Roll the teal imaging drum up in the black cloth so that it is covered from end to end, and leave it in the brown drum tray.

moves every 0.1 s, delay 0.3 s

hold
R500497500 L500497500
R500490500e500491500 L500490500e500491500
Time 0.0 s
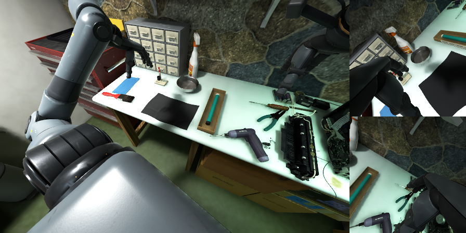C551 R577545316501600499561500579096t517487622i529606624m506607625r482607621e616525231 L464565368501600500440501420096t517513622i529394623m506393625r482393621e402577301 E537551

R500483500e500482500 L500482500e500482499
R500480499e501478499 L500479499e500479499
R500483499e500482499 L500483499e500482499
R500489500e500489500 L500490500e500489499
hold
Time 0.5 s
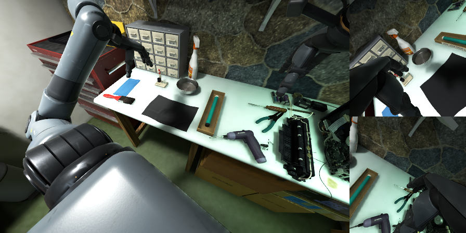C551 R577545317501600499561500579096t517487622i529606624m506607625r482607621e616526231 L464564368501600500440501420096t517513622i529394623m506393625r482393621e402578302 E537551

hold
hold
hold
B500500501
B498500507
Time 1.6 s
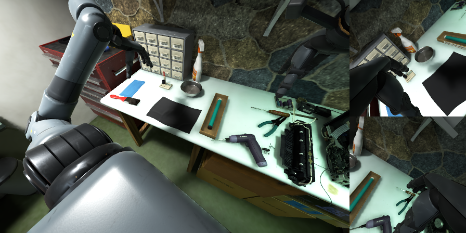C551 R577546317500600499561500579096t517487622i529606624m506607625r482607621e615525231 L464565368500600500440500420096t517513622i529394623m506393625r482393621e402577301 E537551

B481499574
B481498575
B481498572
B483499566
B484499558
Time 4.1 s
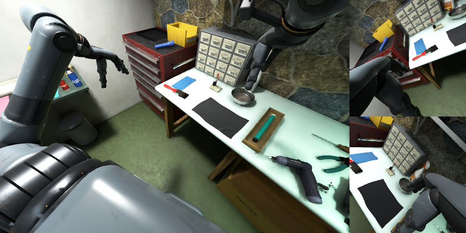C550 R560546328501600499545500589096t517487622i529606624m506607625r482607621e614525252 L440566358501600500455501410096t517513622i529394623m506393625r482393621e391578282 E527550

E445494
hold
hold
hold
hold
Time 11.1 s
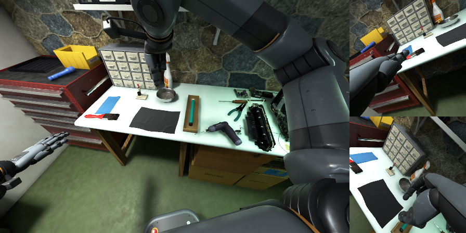C546 R487548342501600500481500598015t517525624i525568625m506544575r487540567e577527315 L383618304514595526511525404029t560398574i533357596m506347602r478356597e389568179 E489546

L541549514503508499500
L548546514503510499500
R500500500 L552541513504511500500e508526519
L554535512504511501500t499500500e507523519
L554529510503511500500e507521519
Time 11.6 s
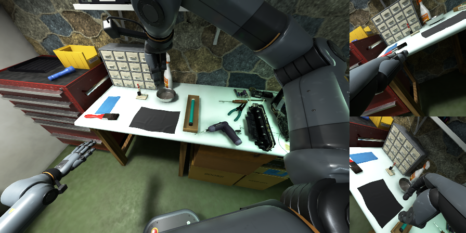C546 R487548342501600500481500598015t517525624i525568625m506544575r487540567e577527315 L398646311520593530502531405028t558397574i533357596m506347602r478356597e393587187 E489546

L551524508503511500500e507517518
L546519506504510501500e506513516
L540514504503509501500e505511514
L532510502502507500500e503509511
L522507501502505500500e502505508
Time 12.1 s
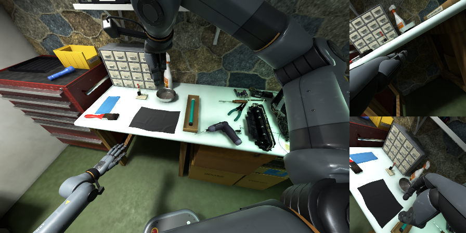C546 R487547342501600500481500598015t517525624i525568625m506544575r487540567e577527315 L427664318526591531482536409028t557397574i533357596m506347602r478356597e398600198 E489546

L513503500501503500500e501502505
L505501500e500501502
Le499500501
hold
hold
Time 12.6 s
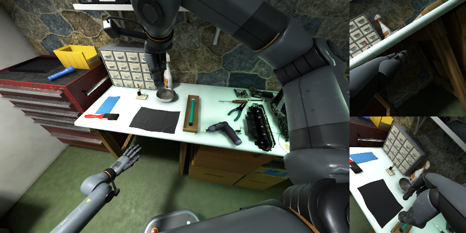C546 R487548342501600500481500598015t517525624i525568625m506544575r487540567e577527315 L443669320528590532471540413028t557397574i533357596m506347602r478356597e400605203 E489546

hold
R499501499
R497502497498499502500
R493505494495498504500
R490507491492497507500
R487508488490496509500e504508501
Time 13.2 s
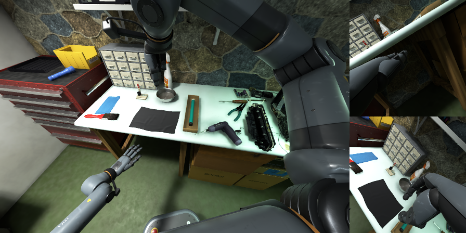C546 R486548341501600500480500598015t517525624i525568625m506544575r487540567e576527315 L443670320529590532470540413028t557397574i533357596m506347602r478356597e400604203 E489546

R485509484487496512500e504511501
R483508481484496514500e504516502 L501500500
R480505478481495517500e503521503
R478501476478496520500e505522502 L500499500
R478495475475498522500e507524501
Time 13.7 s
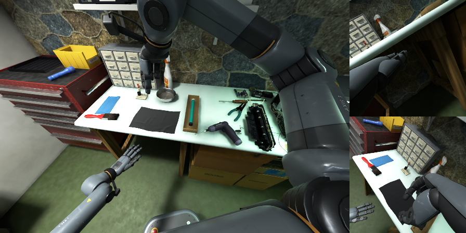C546 R479552334484597480473515595015t517525624i525568625m506544575r487540567e577531316 L443669320529590532470540413028t557397574i533357596m506347602r478356597e400604203 E489546

R479488475471499524500e508527500
R482479479468501527500e507532500
R486470487464504529500e508535497
R491462498460506530500e509533495
R498457512457509530500e511536492
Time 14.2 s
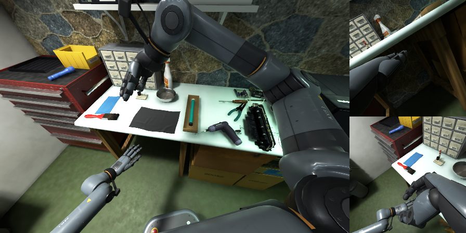C546 R466548319452564440457542580015t517525624i525568625m506544575r487540567e580543317 L443669320529590532470540413028t557397574i533357596m506347602r478356597e400604203 E489546

R507455529454512530500e510538490 L500500500
R517456547452515531500e511538487
R528464565449517531500e511539484
R540478582447518530500e510538482
R550498595445520528500e510537480
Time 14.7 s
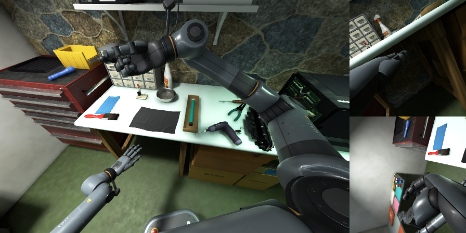C546 R463523325428475435437563546015t517525624i525568625m506544575r487540567e585562314 L443669320529590532470540413028t557397574i533357596m506347602r478356597e400604203 E489546

R560523602442522527500e510536477
R568551601440522526500e510535474
R573579593439522524500e508534472
R572603579439521521500
R565616559440520519500e503527475
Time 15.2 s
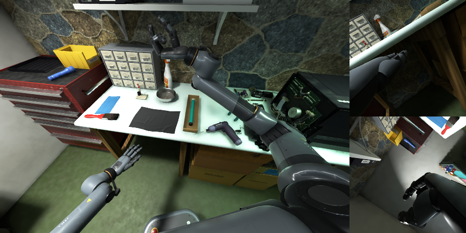C546 R486517371447416514418555515015t517525624i525568625m506544575r487540567e591581304 L443669320529590532470540413028t557397574i533357596m506347602r478356597e400604203 E489546

R549616538443518515500e497523482
R523604518449512509500e489518492
R497587502454504503500e483512502
R475570488459496500500e479507509
R462556476463489499500e477504512
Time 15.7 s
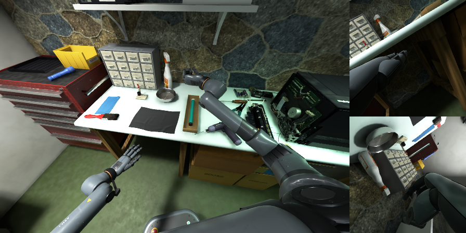C546 R524579413497483599404527502015t517525624i525568625m506544575r487540567e593595291 L443669320529590532470540413028t557397574i533357596m506347602r478356597e399604203 E489546

R459544467465485499500e477501514
R465531463465486500500e479497515
R481518468463493502500e483492516
R505506482462506503500e489488516
R523498496466516502500e494487515
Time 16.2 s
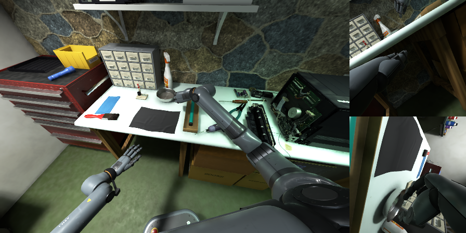C546 R508614401484552584406519470015t517525624i525568625m506544575r487540567e583599294 L443669320529590532470540413028t557397574i533357596m506347602r478356597e400605203 E489546

R531493504472521501500
R530491506476523501500
R528491506479522501500
R525491505482520500500
R522491504485518500500
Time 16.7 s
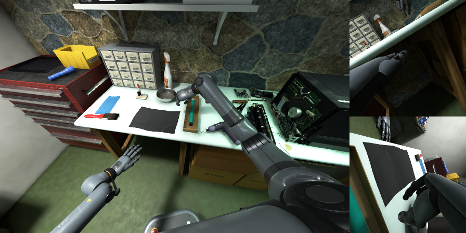C546 R515616394492591541401498486015t517525624i525568625m506544575r487540567e578594302 L443669320529590532470540413028t557397574i533357596m506347602r478356597e400605203 E489546

R518491504487517501500
R515492503488515501500
R513493502490512501500
R510495501492510500500e497497502
R508496500494508500500
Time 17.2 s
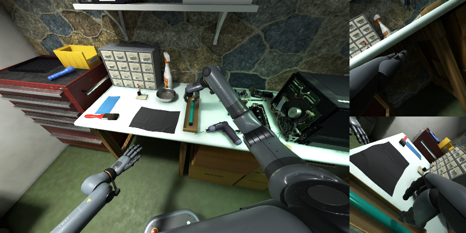C546 R527613395500599515402497520015t517525624i525568625m506544575r487540567e579589305 L443669320529590532470540413028t557397574i533357596m506347602r478356597e400604203 E489546

R505497500496505500500
R502498500
hold
R500500500500500500500
hold
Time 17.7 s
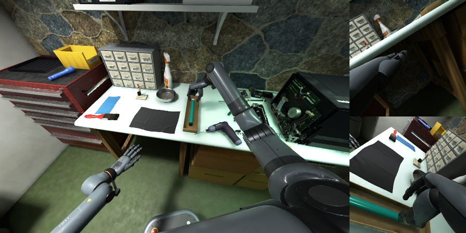C546 R532610395500600500407500538015t517525624i525568625m506544575r487540567e578587307 L443670320529590532470540413028t557397574i533357596m506347602r478356597e400605203 E489546

hold
R500509499t500499500i500501500
R501520498
R501531498i500501500
R501536498
R501532499500501501500
R501525499
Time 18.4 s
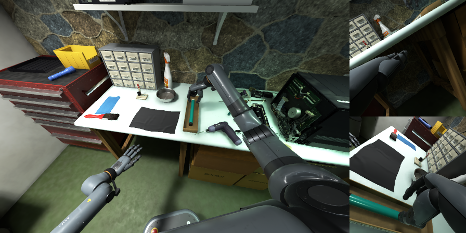C546 R533614395500600500407500538016t517524624i525568625m506544575r487540567e578588306 L443670320529590532470540413028t557397574i533357596m506347602r478356597e400605203 E489546

R500519499500500500500
R499513500
R500506500
hold
hold
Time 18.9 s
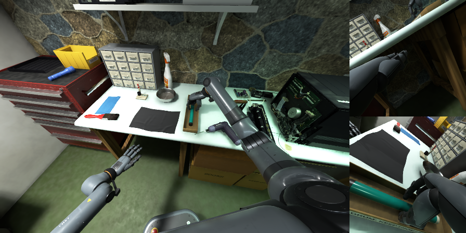C546 R533630394500600500408500538016t517524624i525569625m506544575r487540567e577593303 L443670320529590532470540413028t557397574i533357596m506347602r478356597e400605203 E489546

hold
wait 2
Rt500506500i500495500
hold
Rt500506500i500495500
Rt500501499i500498499
